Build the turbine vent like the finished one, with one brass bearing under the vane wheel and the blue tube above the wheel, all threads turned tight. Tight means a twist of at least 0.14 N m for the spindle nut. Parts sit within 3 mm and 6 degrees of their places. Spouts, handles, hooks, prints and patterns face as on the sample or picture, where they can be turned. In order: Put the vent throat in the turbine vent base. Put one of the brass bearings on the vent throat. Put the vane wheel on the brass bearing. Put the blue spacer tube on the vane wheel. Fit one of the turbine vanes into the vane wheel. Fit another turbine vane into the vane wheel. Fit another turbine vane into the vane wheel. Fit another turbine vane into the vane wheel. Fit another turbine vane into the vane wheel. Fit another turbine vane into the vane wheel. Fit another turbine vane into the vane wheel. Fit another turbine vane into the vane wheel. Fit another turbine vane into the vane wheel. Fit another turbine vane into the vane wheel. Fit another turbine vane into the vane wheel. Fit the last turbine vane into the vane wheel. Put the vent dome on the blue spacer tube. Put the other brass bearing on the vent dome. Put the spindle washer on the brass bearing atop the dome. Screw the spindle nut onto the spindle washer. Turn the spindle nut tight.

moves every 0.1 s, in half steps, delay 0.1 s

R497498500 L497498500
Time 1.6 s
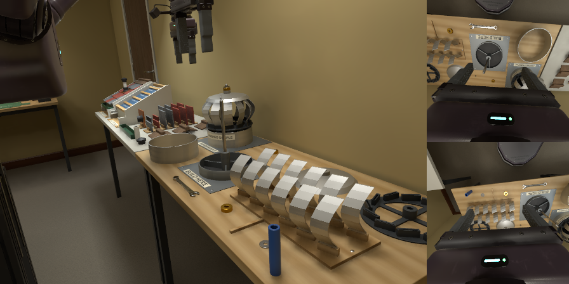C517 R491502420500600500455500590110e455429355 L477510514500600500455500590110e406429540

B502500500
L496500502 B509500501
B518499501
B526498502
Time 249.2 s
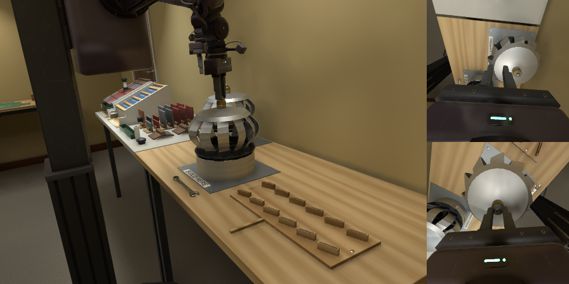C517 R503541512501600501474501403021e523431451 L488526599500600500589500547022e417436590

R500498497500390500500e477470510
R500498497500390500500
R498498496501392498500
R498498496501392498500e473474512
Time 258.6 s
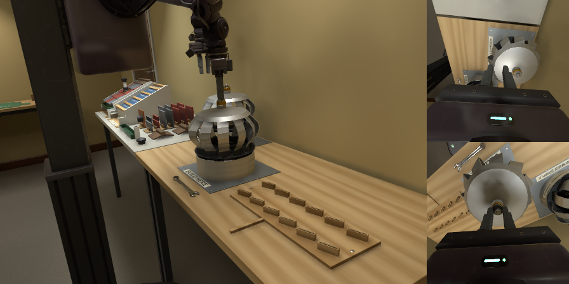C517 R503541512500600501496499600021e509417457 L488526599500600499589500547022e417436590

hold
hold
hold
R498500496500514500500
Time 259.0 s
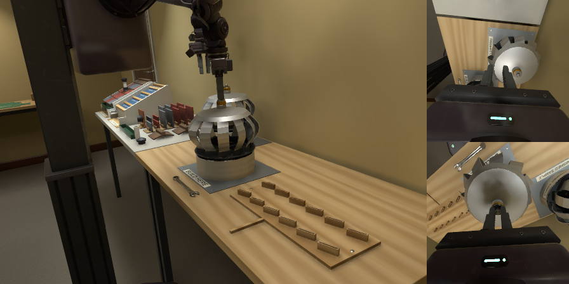C517 R503541512500600501496499600012e509417457 L488526599500600500589500547022e417436590

R498500496500546500500
R498500496500576500500
R498500496500596503500
R498500496500606503500
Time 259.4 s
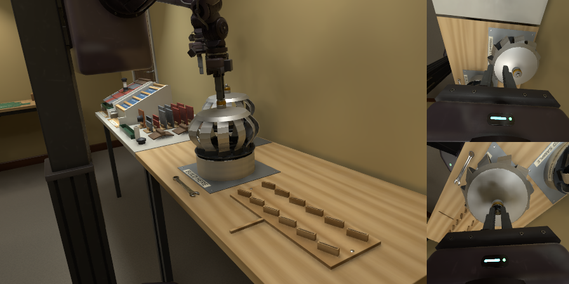C517 R503541512500600501546499589012e514421455 L488526600500600499589500547022e417436590

R498500496500608500500
R498500496500608500500
R498500496502608501500
R498500496502610501500e522530494
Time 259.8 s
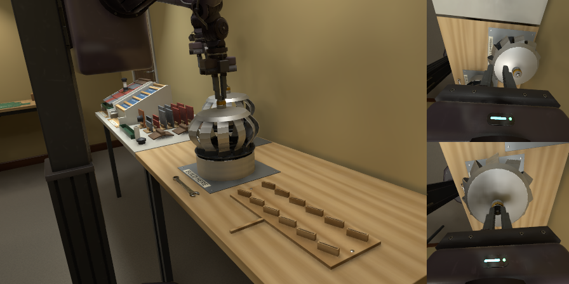C517 R503541512501600501597499526012e520428452 L488526600500600499588500547022e417436590

R498500496500610503500
R498500496500608503500
R498500496502608501500
R498500496502608501500e515530497
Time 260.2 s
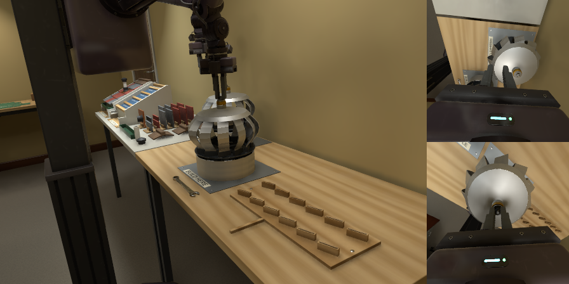C517 R503541512500600501584500445012e525434450 L488526600500600499589500547022e417436590

R498500496500610503500
R497500498500610503500
R497500498502610501500
R497500498502608501500e508524499
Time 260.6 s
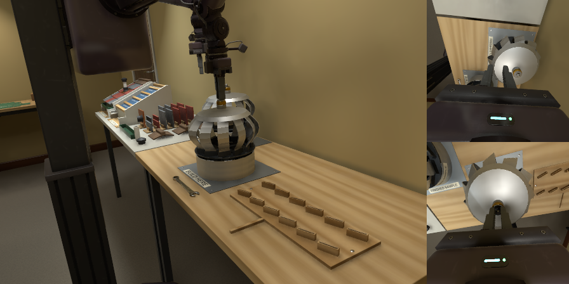C517 R503541512501600501515501401012e528441449 L488526599500600499589500547022e417436590

R497500498500608503500
R497500498500610503500e508524499
R497500498502610501500e503506500
R497500498502608501500
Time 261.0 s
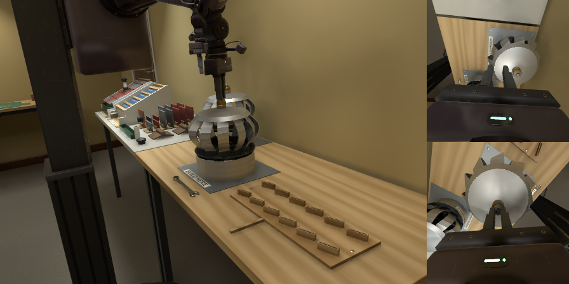C517 R503541512500600501437501423012e530444449 L488526599500600500589500547022e417436590

R497500498500608503500e500500500
R497500498500610503500
R497500498502608501500e499504504
R497500498502604501500e498498503
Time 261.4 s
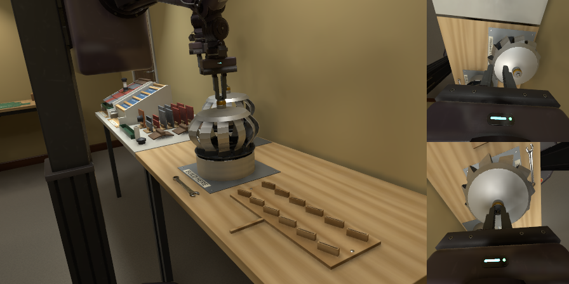C517 R503541512501600501400501495012e530445448 L488526599500600499589500547022e417436590

R497500498500594503500
R497500498500574503500
R497500498502538501500
hold
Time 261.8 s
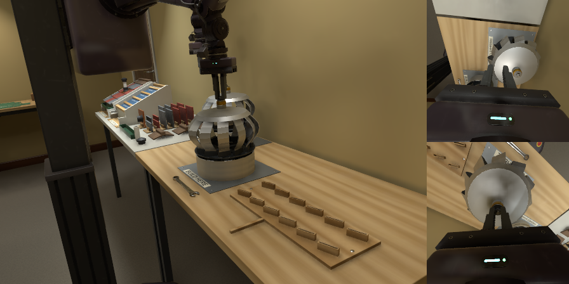C517 R503541512500600501411500546012e530447448 L488526599500600499588500547022e417437590

hold
R497500498500500500510
R497500498500500500509
hold
R500500497
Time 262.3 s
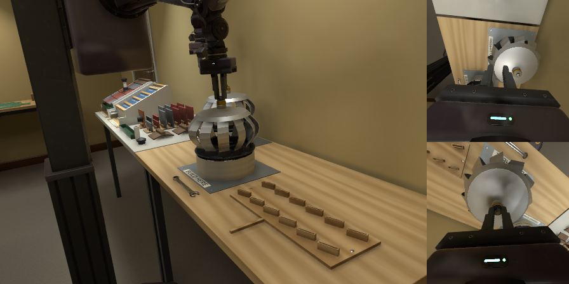C517 R502542512500600501411500546022e530447448 L488526599500600499589500547022e417437590

R500498497500498500500
R501498496500472500500e496488502
R500498497500436500500
R500498497500410500500
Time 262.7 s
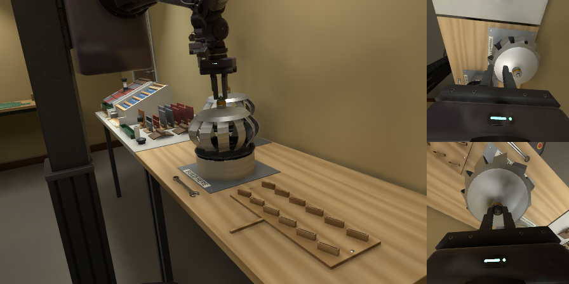C517 R503542512500600501403500524021e530445449 L488526599500600499588500547022e417437589

R498498496500398500500e489474507
R500498497501392498500
R500498497501390498500e487472507
R498500496500392500500
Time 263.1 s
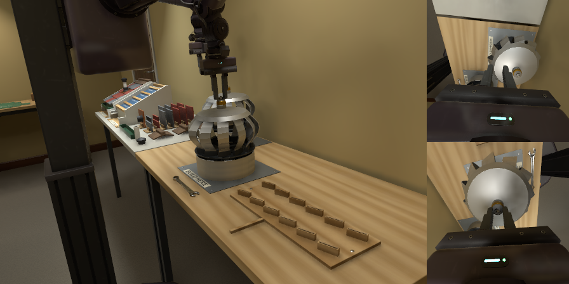C517 R503542512500600501415500447021e527439450 L488526599500600499589500547022e417436590

R500498497501392498500e483470509
R500498497501390498500
R500498497500390497500
R498500496498392499500e479472511
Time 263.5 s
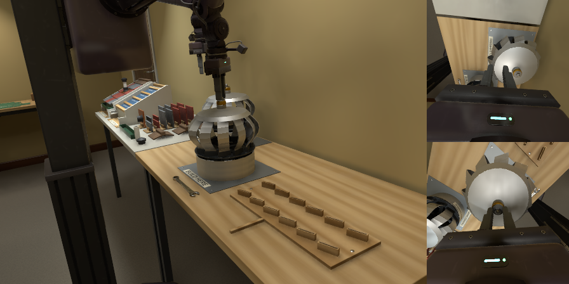C517 R503542512500600501483501401021e524432451 L488526599500600500589500547022e417436590

R498498496500392500500
R500498497500390500500
R500498497501390498500e475472513
R500500497501392498500
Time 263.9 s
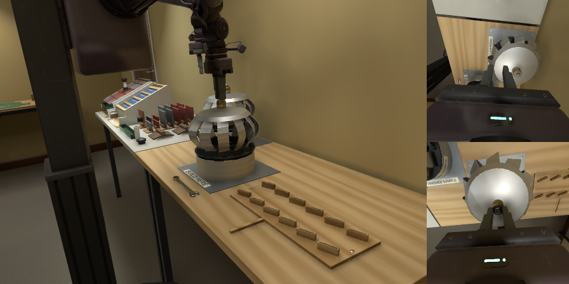C517 R503542512500600501562500421021e518426453 L488526599500600499589500547022e417436589

R498498496500392500500
R498498496500392500500e471474515
R500498497501392498500
R500498497501390498500
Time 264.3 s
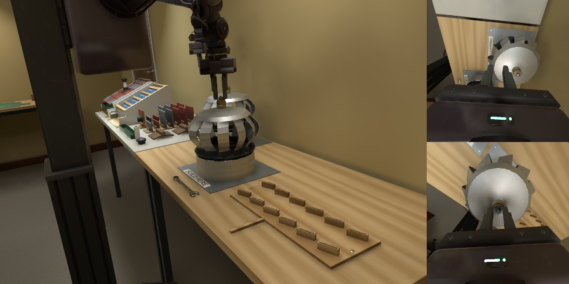C517 R502541512500600501600500493021e512419456 L488526599500600499589500547022e417436590

R500500497500390500500e481490511
R498500496500392500500e494500505
R500498497501392498500e499502502
R500498497501390498500e502504504
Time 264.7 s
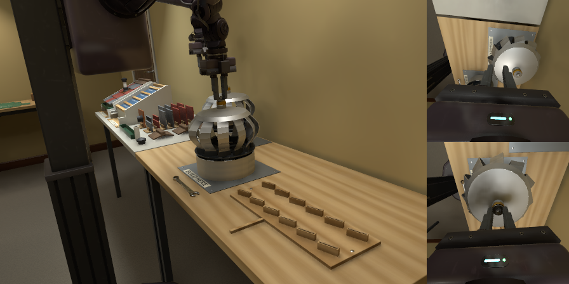C517 R503542512500600501572499569021e509418456 L488526599500600499588500547022e417437589

R498498496498392499500e497500508
R498498496498400499500e499504504
R498500499500412500500
R498500499500444500500
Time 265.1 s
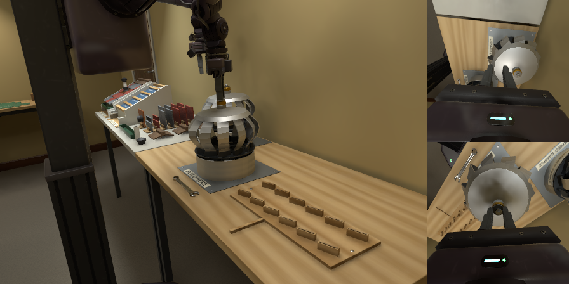C517 R502542512500600501505499600021e509417457 L488526599500600499588500547022e417437590

R500498497500478500500
hold
R501498496500502500479
hold
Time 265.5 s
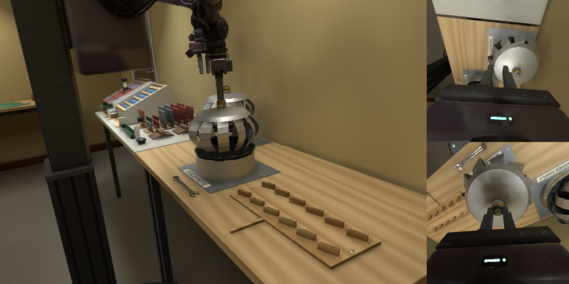C517 R503542512500600500496500600021e508417457 L488526599500600499589500547022e417436590

hold
hold
hold
hold
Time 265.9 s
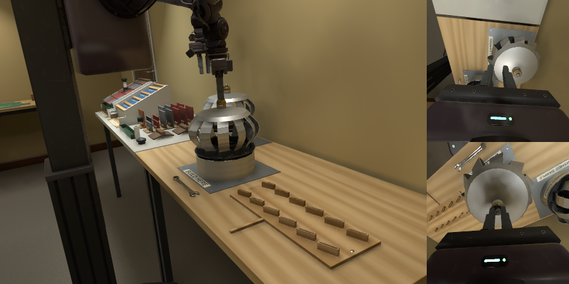C517 R503541512500600500496500600012e508417457 L488526600500600499589501547022e417436590

hold
R498500496500528500500
R498500496500564500500
R498500496502588501500
R498500496502602501500
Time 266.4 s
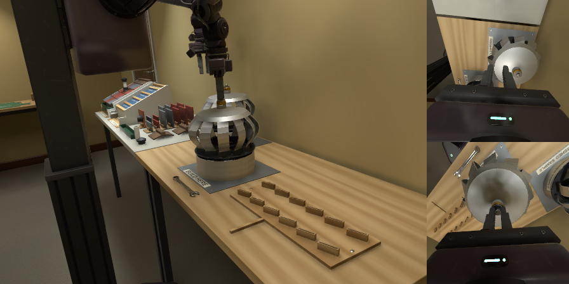C517 R503541512500600500528500596012e512419456 L488526600500600499589500547022e417436590

R498500496502608501500
R498500496502610501500
R498500496502610501500
R496500495500610503500e525530494
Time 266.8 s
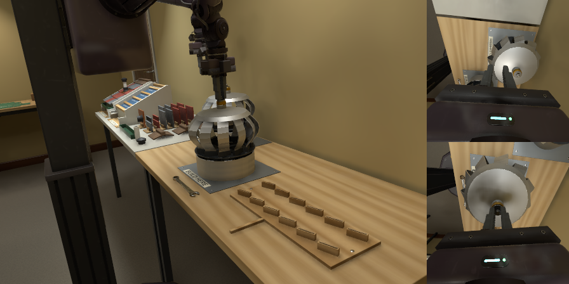C517 R503542512501600501589499545012e519426453 L488526600500600499589500547022e417436590

R496500495500610503500
R496500495499608502500
R496500495499608502500
R496500495500610503500e519532495
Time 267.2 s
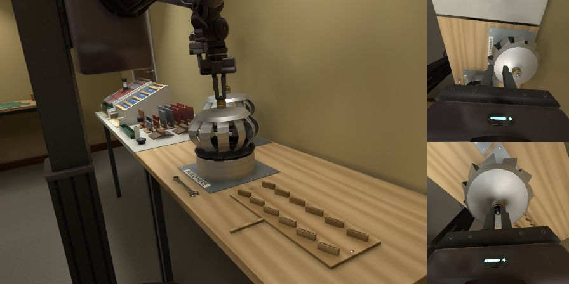C517 R503542512501600501593500464012e524432451 L488526600500600499589500547022e417436590

R496500495502610501500
R496500495502610501500
R496500495500608503500
R496500495500608503500e512530497
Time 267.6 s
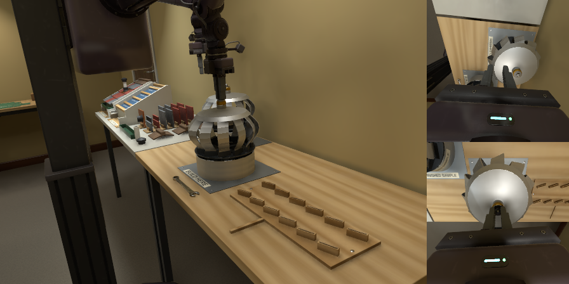C517 R503542512501600501535501406012e528439449 L488526600500600499589500547022e417436590

R496500495500608503500
R496500495500610503500
R496500495500610503500e508526499
R496500495500608503500e499506504
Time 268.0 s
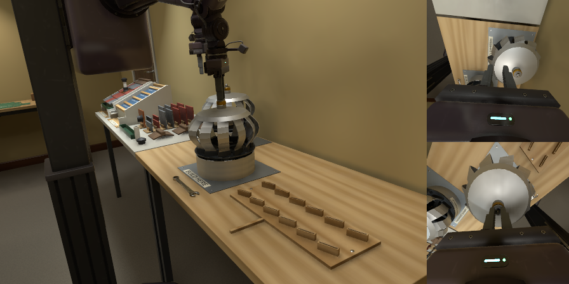C517 R503542512501600501455501411012e530445448 L488526600500600499589500547022e417436590

R496500495500608503500e499506504
R496500495499610502500e499502504
R496500495500610503500e498500503
R498500496500608503500e499502502
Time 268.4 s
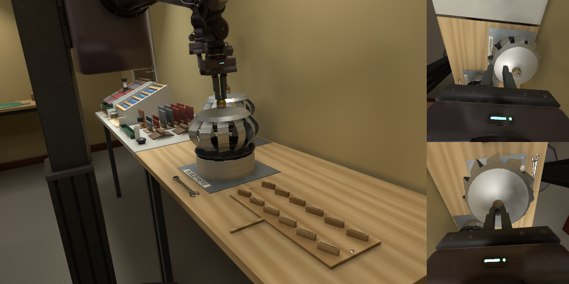C517 R503542512501600501403501474012e530444448 L488526599500600499589500547022e417436590

R498500496500600503500e498504506
R498500496500588500500
R498500496500556500500
R498500496500522500500
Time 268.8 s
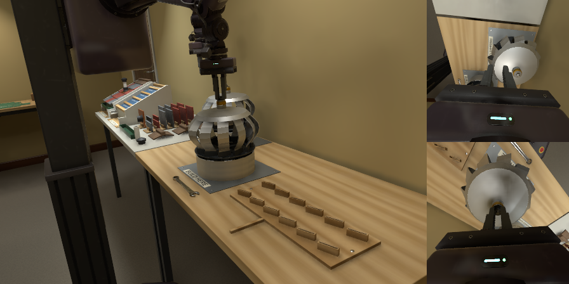C517 R503542512501600501410500543012e530446448 L488526599500600499589500547022e417436590

hold
hold
R498500496500498500510
R498500496500498500509
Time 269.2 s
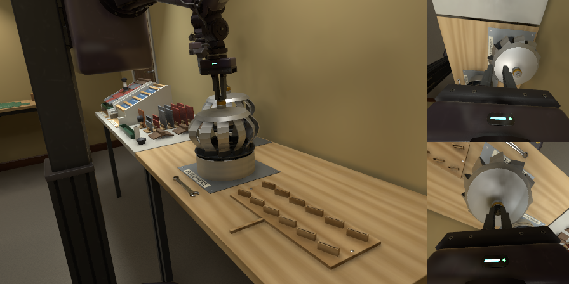C517 R503542512501600501411500547012e530446448 L488526599500600499589500547022e417436590

hold
hold
R498500499502498501500
R498500499500472500500e496486502
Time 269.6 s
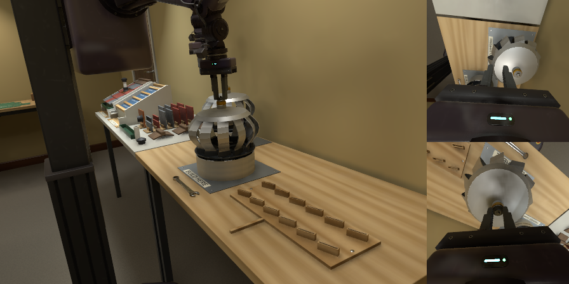C517 R503542512500600501411500546021e530446448 L488526599500600500589500547022e417436590

R500500497500438500500
R500500497500412500500
R500500497500398500500e489476507
R500500497501392498500
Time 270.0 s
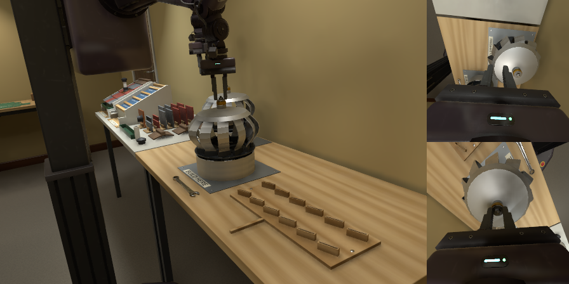C517 R503542512500600501401500486021e528441449 L488526599500600499589500547022e417436590

R500500497501390498500
R498500496500390500500e483470509
R500500497500390497500
R500500497501390498500
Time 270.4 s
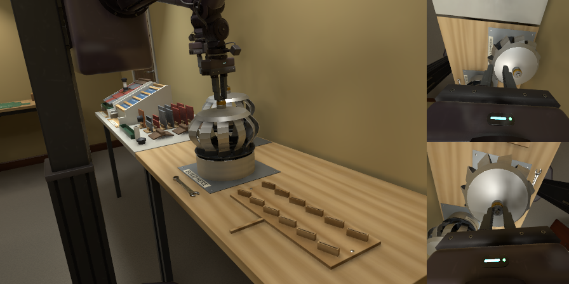C517 R503542512500600501444501417021e525435451 L488526599500600500588500547022e417436590

R498500499500392500500e481474511
R500500497500392500500
R500500497501390498500
R498500496501390498500e475472513
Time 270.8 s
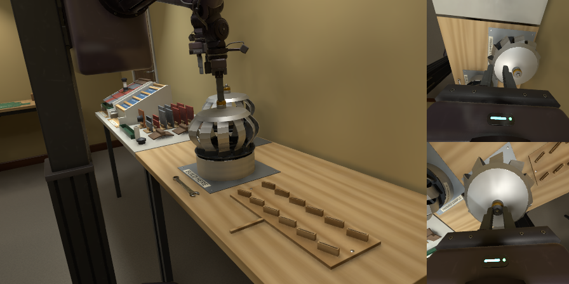C517 R503542512500600501524501403021e521429452 L488526599500600500589500547022e417436590

R498500496501392498500
R498500496500392500500
R500500497500390500500e471474515
R501500498501390498500
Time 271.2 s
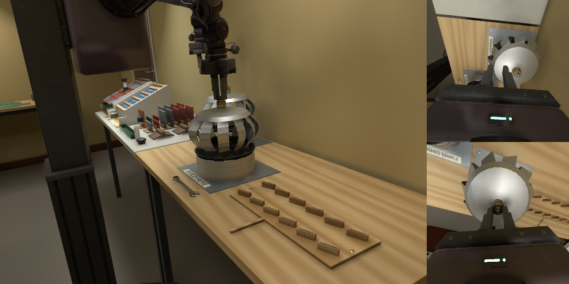C517 R502542512500600501588500453021e515422455 L488526599500600500589500547022e417436590

R500500497501392498500
R497500498500390500500
R500500497500390500500e488494509
R500500497501392498500e503504502
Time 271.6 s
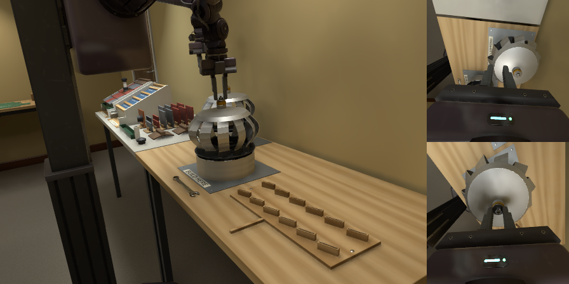C517 R502542512500600500594500534021e509418457 L488526599500600499589500547022e417436590

R500500497501392498500e503504502
R498500496500390500500e496502505
R498500496498390499500e499504504
R498500499501400498500e502504504
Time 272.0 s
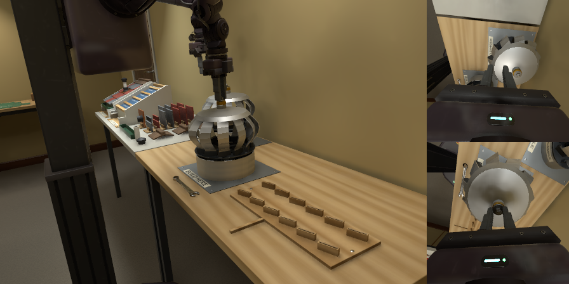C517 R503542512500600500538500592021e509418457 L488526599500600500589500547022e417436590

R498500499500412500500e507508501
R500500497500444500500
R500500497500480500479
hold
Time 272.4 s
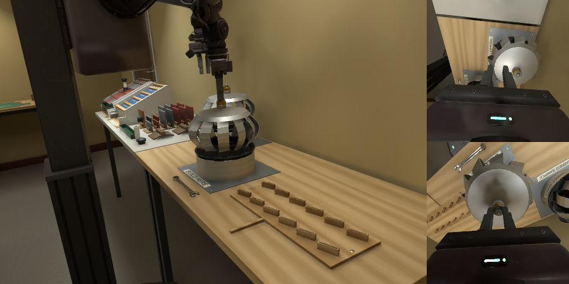C517 R503542512500600501496499600021e510418456 L488526599500600499589500547022e417437589

hold
hold
R499500494500502500500
R499500494500528500500
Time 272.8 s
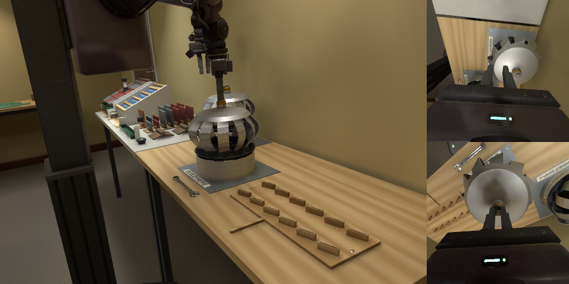C517 R502542512500600501496499600012e510418456 L488526600500600499588500547022e417436590

R499500494500564500500
R499500494500588500500
R498500493502604501500
R498500493502610501500
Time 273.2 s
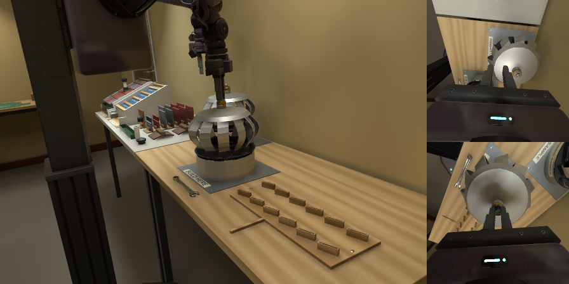C517 R503542512501600501554499584012e515422454 L488526600500600499589500547022e417436590

R498500493500612503500
R498500493500612503500
R498500493499612502500e524532496
R498500493499610502500
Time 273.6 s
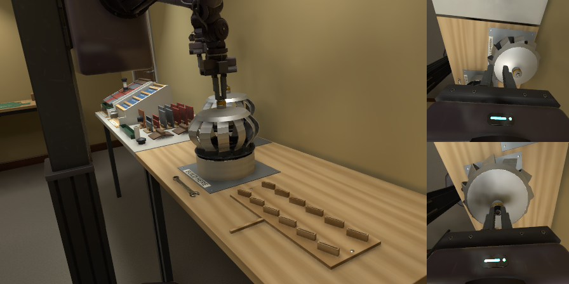C517 R503542512501600501599499516012e521429452 L488526600500600499589500547022e417436590

R498500493500610503500
R496500492500602503500e518528493
R496500492499590502500
R496500492500558500500
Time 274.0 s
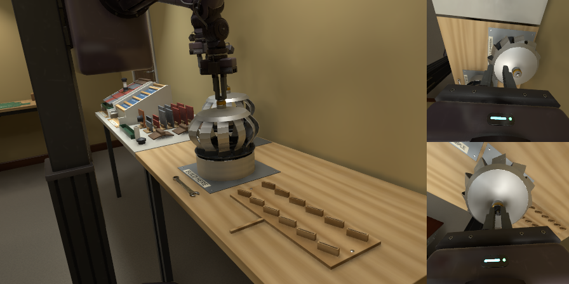C517 R503542512500600501583500444012e525435450 L488526600500600499589501547022e417436590

R496500492500524500500
hold
hold
R496500492499520502500
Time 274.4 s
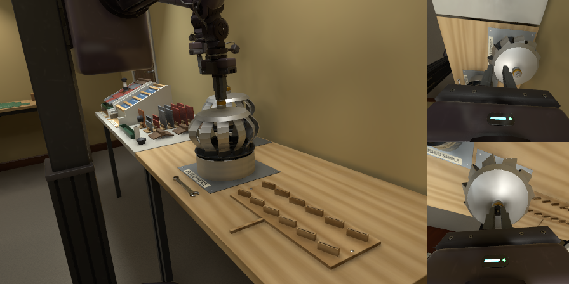C517 R503542512501600501577500436012e526435450 L488526600500600499589500547022e417436590

R496500492499540502500
R496500492499554502500
R496500492500562503500
R495500494500566503500
